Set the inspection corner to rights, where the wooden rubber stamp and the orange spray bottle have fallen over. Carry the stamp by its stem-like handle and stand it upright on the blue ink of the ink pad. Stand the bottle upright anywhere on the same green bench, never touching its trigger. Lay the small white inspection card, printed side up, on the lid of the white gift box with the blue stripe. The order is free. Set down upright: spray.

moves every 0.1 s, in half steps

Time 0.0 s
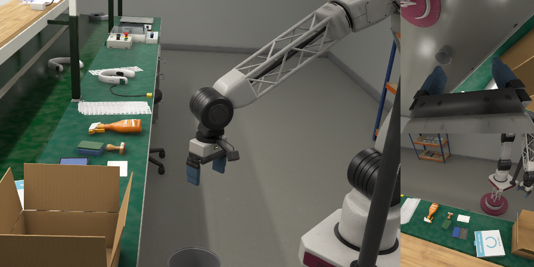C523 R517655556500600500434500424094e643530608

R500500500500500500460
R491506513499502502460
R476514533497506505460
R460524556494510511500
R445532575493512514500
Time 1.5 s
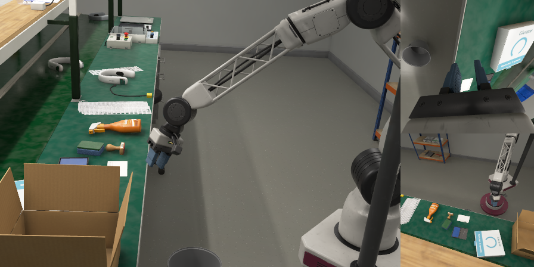C523 R474679614461591486422459453030e622541615

R429540598490516520500
R428538600492516520500e453552530
R428536600493516519500e456560529
R429538598491516518500
R429538598490518520500
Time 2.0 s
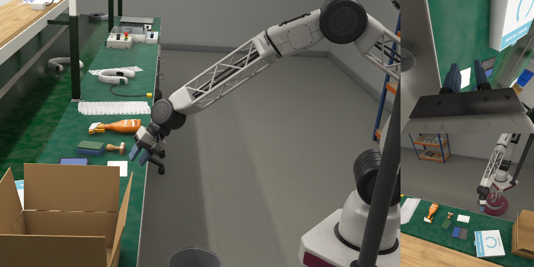C523 R456689639445582485424444468030e609554623

R429536598490518520500
R427536597492516520500
R427538597492516520500
R429536598490516520500
R429534596490516520500
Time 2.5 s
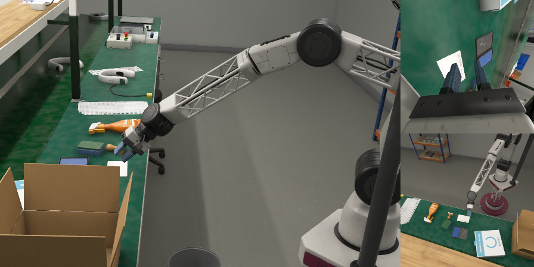C523 R437698665431571488431430484030e598574632

R441540582493514517500
R456546563495510513500e463562528
R472546537495506509500e464536522
R484540518e469518516
R494528503e483510507
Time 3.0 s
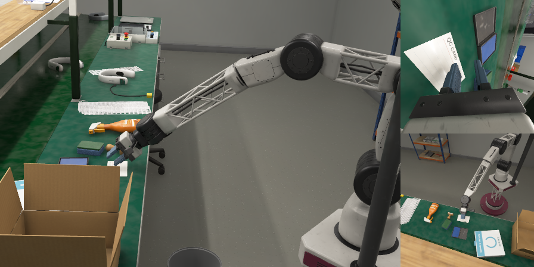C523 R429709677425565490436424492030e589588639

R498514499e493504501
hold
hold
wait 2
R500502500
R498506499
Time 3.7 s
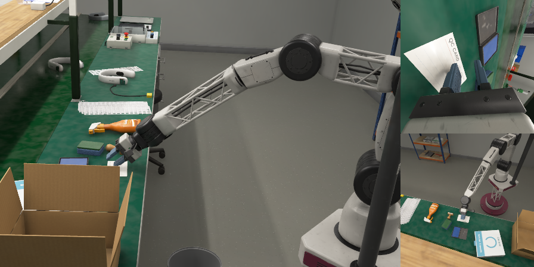C523 R429710677424565490436424492030e588588640

R497510501
R497512501
R499512502e494504503
R500512500e492502503
R500510500e494502503
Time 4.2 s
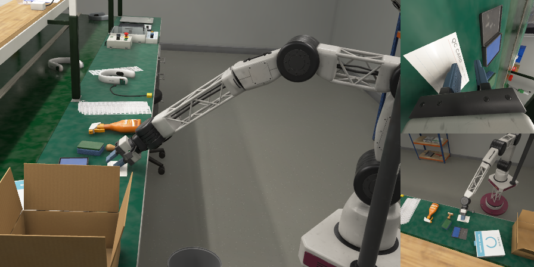C523 R429713677424565490436424492029e586590640

R500500500
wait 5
R498504499
R501506498
R509506500
R520506501e513496498
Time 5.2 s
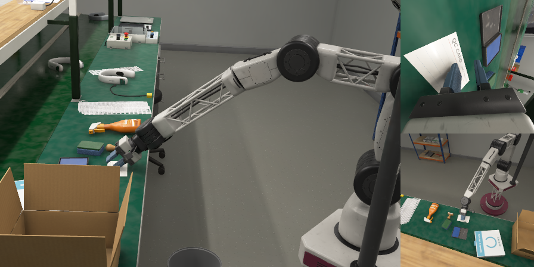C523 R429713677424565490436424491029e587589640

R539506502500502500500e522484498
R555506504500504500500e529474497
R567506506500506500500e537470494
R573508507501506498500e539468495
R572506508499506497500e536466496
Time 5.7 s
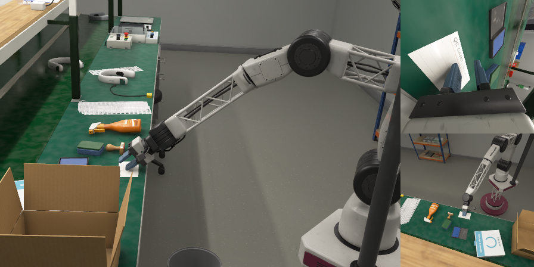C523 R442713678423564493437423494029e595584639

R564506506499504497500e530468498
R550506504e519474499
R533506501501502498500e512482499
R518506500e502490501
hold
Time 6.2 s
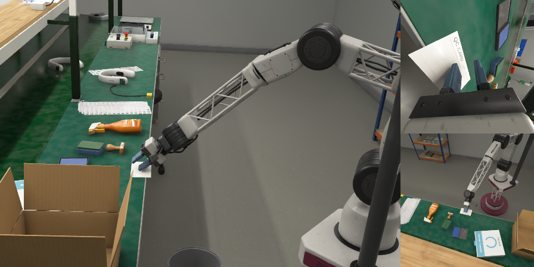C523 R453713679423564495437423495029e601578638

hold
hold
R520494501499500506500e523504494
R537484503499500515500e551510488
R549484505499500524500e565518484
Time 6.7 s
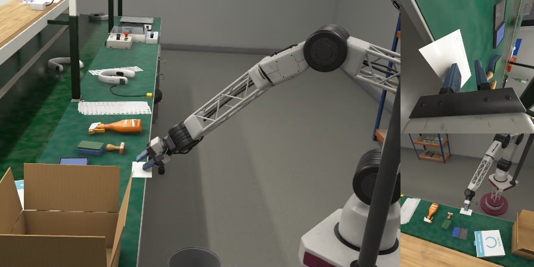C523 R458711680419558494442418496030e606579637

R554488505499500529500e561522487
R556498505497500532500e549518492
R552500504497500537500e530510500
R541508503496500538500e504510509
R524516501498500539500e482518518
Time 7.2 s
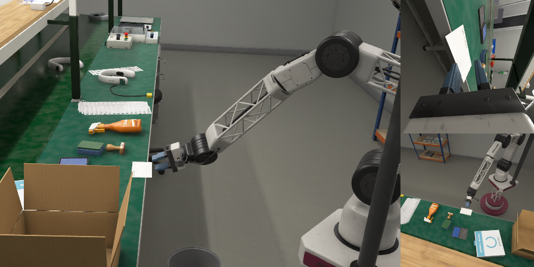C523 R470711680405530493470405498030e616583636

R512522502498500539500e463526524
R509528500498500539500e454532528
R498524499498500535500e447530529
R480518499498500526500e439522527
R465510498498500517500e438510524
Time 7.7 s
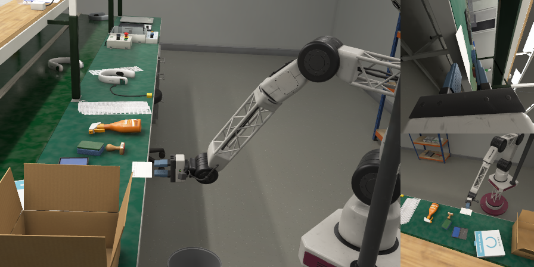C523 R469717681400502493498400500030e604589642

R462506496e440498520
R470500498e457492514
Re478494507
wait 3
R500500500500500500470
hold
